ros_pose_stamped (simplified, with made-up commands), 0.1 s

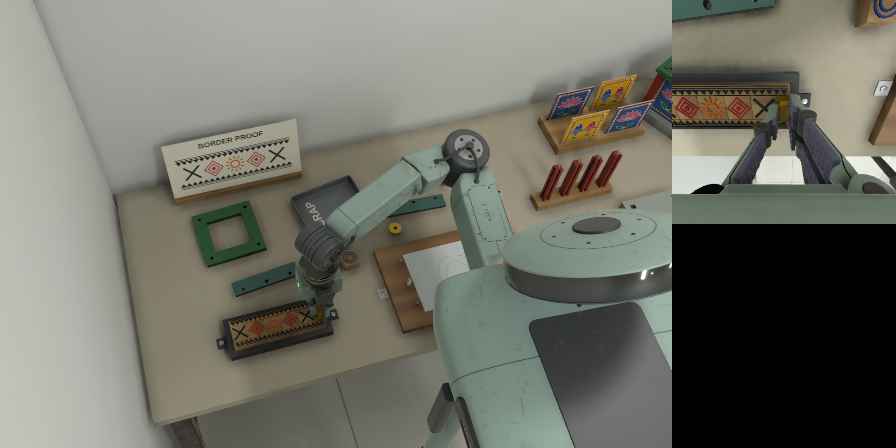R 426 310 60, 0 0 -100, 7 -100 0, 11. Base. Camera -251 450 1446, 53 -13 -84, -21 -98 2
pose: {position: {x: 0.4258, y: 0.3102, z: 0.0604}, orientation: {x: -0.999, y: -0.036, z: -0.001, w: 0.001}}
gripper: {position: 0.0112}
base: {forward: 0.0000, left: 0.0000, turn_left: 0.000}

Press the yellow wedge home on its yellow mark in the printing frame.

gripper: {position: 0.0002}
base: {forward: 0.0000, left: 0.0001, turn_left: 0.000}
